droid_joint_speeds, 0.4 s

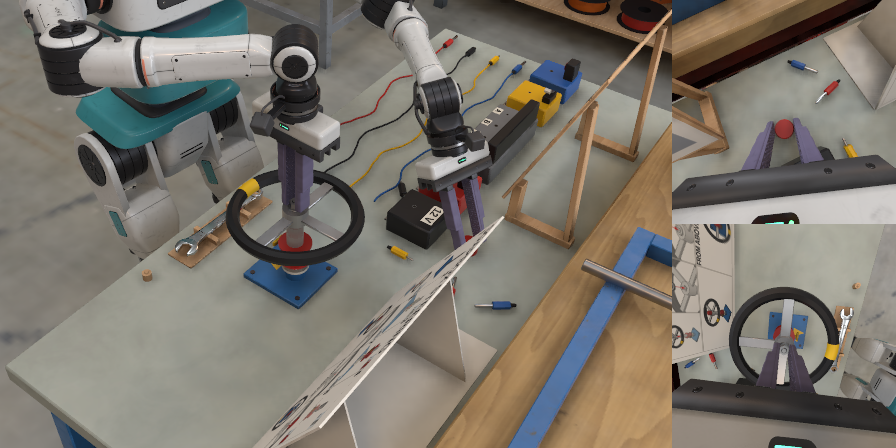R joints 100 28 -93 73 -81 95 130, 552 -167 177, 0 1 -100, -100 -9 0, 16. L joints 73 10 -74 48 -124 63 28, 720 97 26, 46 -8 -88, -18 -98 0, 35. Torso joints 353. Base. Camera 1226 -820 997, -49 54 -68, 72 69 3

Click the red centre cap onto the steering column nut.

[0.05, -0.02, -0.10, -0.01, 0.07, -0.05, 1.28, 0.80, -0.01, 0.00, 0.00, -0.01, 0.00, -0.01, 0.00, 1.00, 0.004, 0.000, 0.000, 0.000]
